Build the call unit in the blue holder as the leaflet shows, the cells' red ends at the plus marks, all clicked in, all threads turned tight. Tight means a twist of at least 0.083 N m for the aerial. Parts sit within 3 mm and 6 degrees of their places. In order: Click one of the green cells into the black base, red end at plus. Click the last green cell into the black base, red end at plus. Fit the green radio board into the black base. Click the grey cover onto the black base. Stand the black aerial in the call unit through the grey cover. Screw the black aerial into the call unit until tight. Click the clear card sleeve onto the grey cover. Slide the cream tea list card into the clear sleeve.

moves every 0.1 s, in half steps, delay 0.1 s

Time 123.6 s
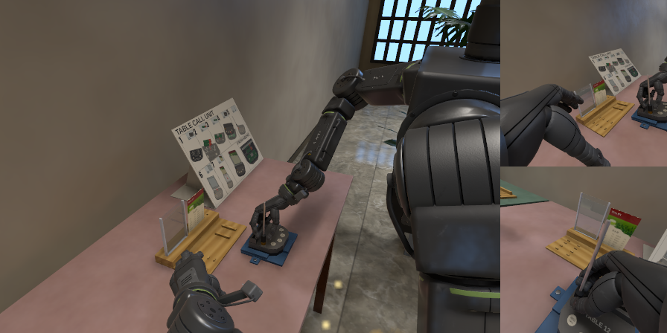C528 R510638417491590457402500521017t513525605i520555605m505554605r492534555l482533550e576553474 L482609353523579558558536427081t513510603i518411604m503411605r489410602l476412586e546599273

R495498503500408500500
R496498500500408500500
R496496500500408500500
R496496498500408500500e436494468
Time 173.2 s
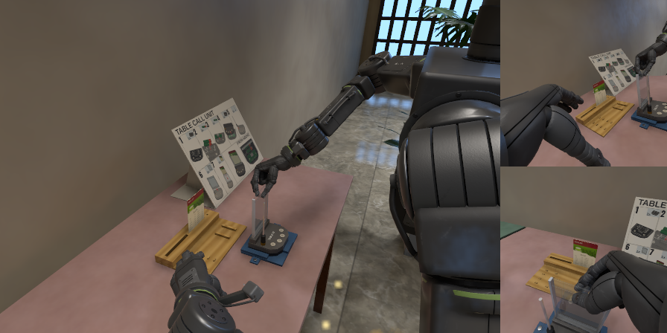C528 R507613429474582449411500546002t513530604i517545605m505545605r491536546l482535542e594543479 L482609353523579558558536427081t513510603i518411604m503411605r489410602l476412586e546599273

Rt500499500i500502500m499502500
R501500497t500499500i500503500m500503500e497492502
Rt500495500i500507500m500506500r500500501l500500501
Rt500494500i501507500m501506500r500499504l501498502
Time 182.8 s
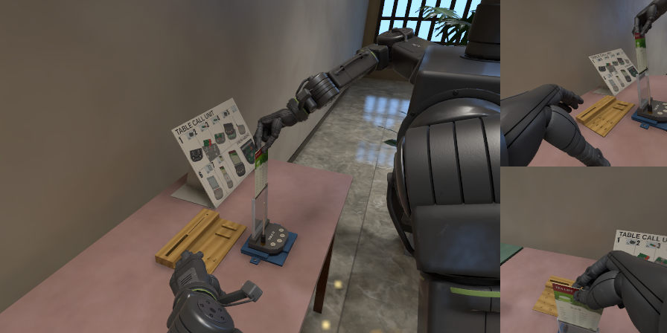C528 R508579429469580449415500553000t512535604i521543606m505545605r491535547l482535543e602526480 L482609353523579558558536427081t513510603i518411604m503411605r489410602l476412586e546599273

R497506502
R499510498
R501516497
R503520498
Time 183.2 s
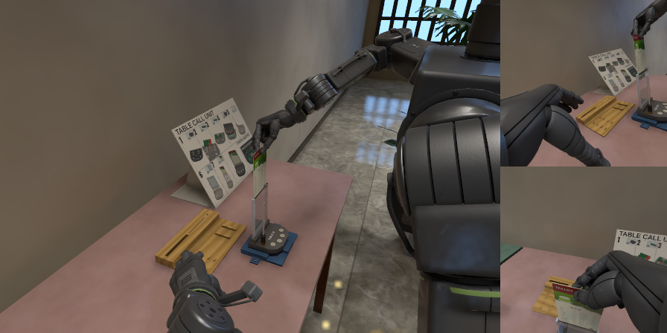C528 R507581430469580449415500553000t512535604i521543606m505545605r491535547l482535543e602526480 L482609353523579558558536427081t513510603i518411604m503411605r489410602l476412586e546599273

R503522498500502500500
R503520498
R503514498
hold
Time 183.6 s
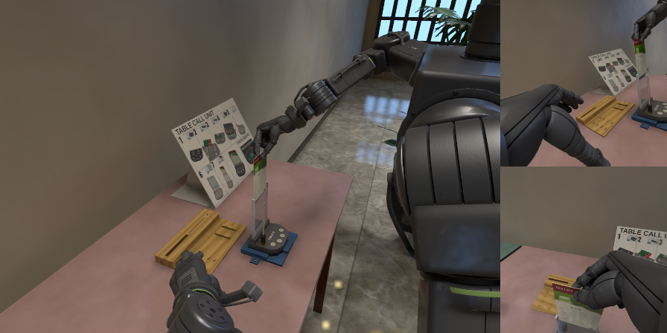C528 R507584429468580450416500554000t512535604i521543606m505545605r491535547l482535543e601528480 L482609353523579558558536427081t513510603i518411604m503411605r489410602l476412586e546599273

hold
hold
R502512499
R502526496
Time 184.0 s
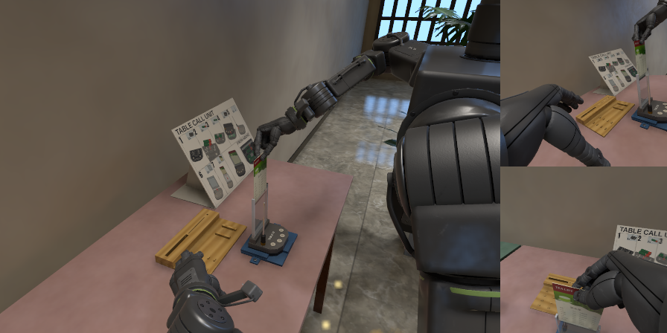C528 R507585429468580450416500554000t512535604i521543606m505545605r491535547l482535543e601529480 L482609353523579558558536427081t513510603i518411604m503411605r489410602l476412586e546599273

R502542496e487516501
R502554496
R503562498
R503564498
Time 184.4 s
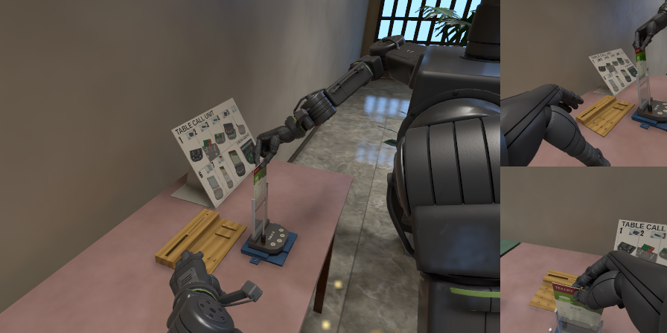C528 R507592429468580450416500554000t512535604i521543606m505545605r491535547l482535543e599531480 L482609353523579558558536427081t513510603i518411604m503411605r489410602l476412586e546599273

R503560498
R503554498
R503544498
R503536498
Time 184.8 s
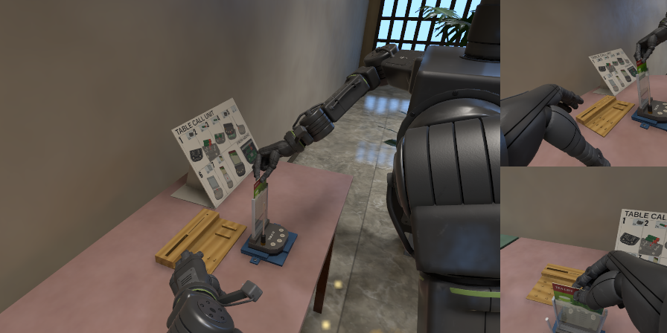C528 R508602429468580449416500553000t512535604i521543606m505545605r491535547l482535543e597537480 L482609353523579558558536427081t513510603i518411604m503411605r489410602l476412586e546599273

R503526498
R502518499
R502510499
hold
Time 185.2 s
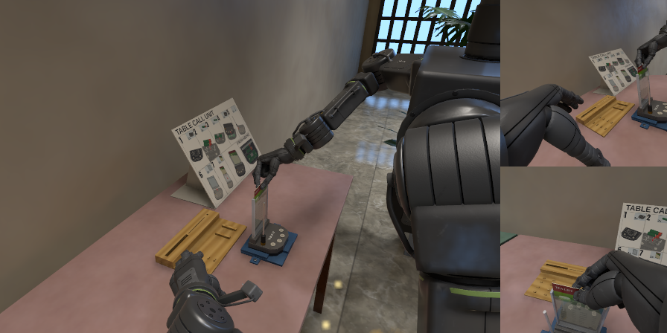C528 R508607429468580450416500554000t512535604i521543606m505545605r491535547l482535543e597541480 L482609353523579558558536427081t513510603i518411604m503411605r489410602l476412586e546599273

hold
Ri498493497r500501499l500501500
hold
hold
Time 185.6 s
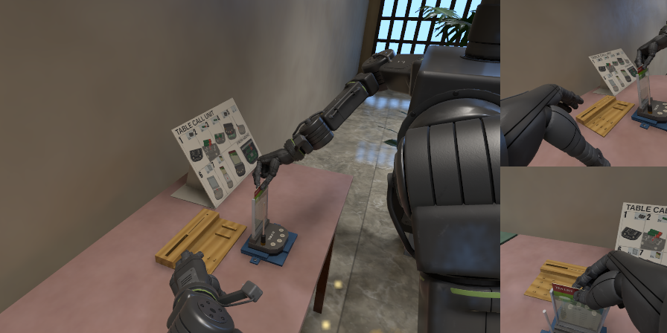C528 R508607429468580450416500554000t512535604i521543606m505545604r491536547l482535543e596541480 L482609353523579558558536427081t513510603i518411604m503411605r489410602l476412586e546599273

Rt500506498i499497499m500498499
Rt500501500i500501500m500500501r500499500l500499500
R502500499t500499500m500501500
Rt500498500i500502500m500502500
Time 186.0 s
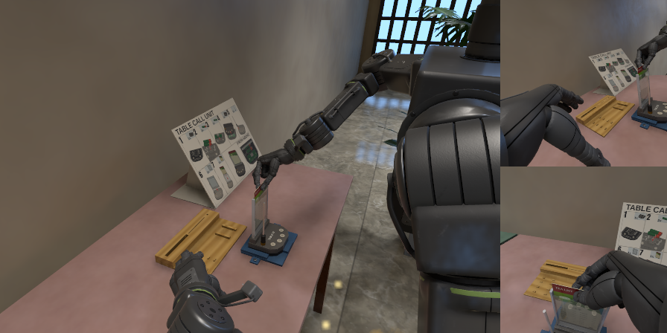C528 R508607429468580450416500554000t512534605i521544606m505545605r491536547l481535543e596541480 L482609353523579558558536427081t513510603i518411604m503411605r489410602l476412586e546599273

Rt500498500i500502500m500503500
Rt500497500i500503500m500504500
Rt500494500i500508500m500509501r500499503l501499502
Rm500510501l501499504
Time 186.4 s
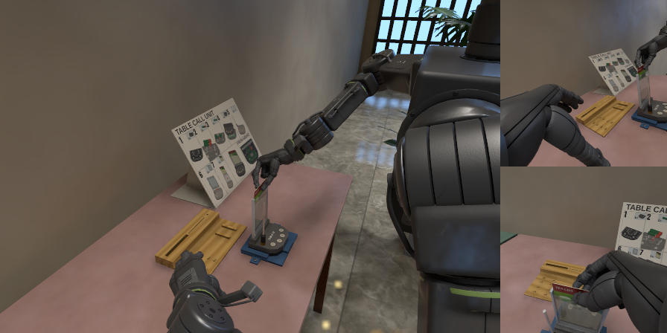C528 R508607429468580450416500554003t512531605i521546606m505547604r491535547l481535543e596541480 L482609353523579558558536427081t513510603i518411604m503411605r489410602l476412586e546599273

Ri499505500m500506501r500499506
Rm500500501l500499505
hold
Rm500498500r500500502l500500503
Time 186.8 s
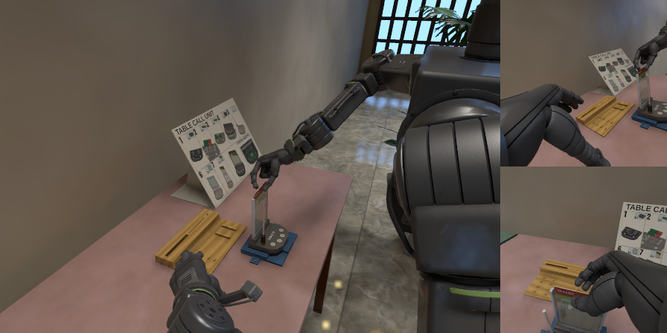C528 R508607429468580450416500554014t512527605i520553606m505554606r492534553l482533548e596541480 L482609353523579558558536427081t513510603i518411604m503411605r489410602l476412586e546599273

R502498499r500500502
Rl501500501
hold
Rr500500501
